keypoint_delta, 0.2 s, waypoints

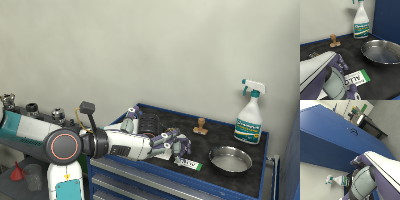R 15 298 541, 49 -9 87, 82 38 -42, 93, tips 15 -10 122, 21 103 119, 4 105 123, -13 105 119, -28 101 98. L 148 576 771, 45 86 -23, -45 0 -89, 22, tips 16 -19 106, 17 -77 105, 7 -36 87, -9 -31 78, -18 -32 70. Camera 1560, 1 40 92, 100 -2 0

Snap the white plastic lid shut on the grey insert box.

R500500500500500500500500500 L505514498503500505499500497t500501500m500501499r500500500l500500500
